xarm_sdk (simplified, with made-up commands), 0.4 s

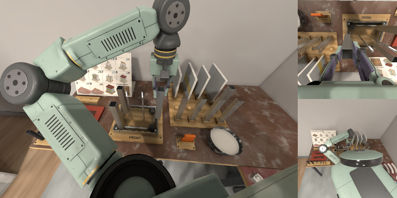R 506 -159 250, 1 -1 -100, 37 93 0, 27. Base. Head -17 47. Camera 232 -23 529, 65 -20 -73, -30 -95 0
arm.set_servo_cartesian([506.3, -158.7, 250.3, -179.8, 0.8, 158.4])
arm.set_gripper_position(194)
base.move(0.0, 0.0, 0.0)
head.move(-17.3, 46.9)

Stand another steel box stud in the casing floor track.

arm.set_servo_cartesian([478.7, -118.5, 243.9, -180.0, 0.0, 158.4])
arm.set_gripper_position(103)
base.move(0.0, 0.2, 0.0)
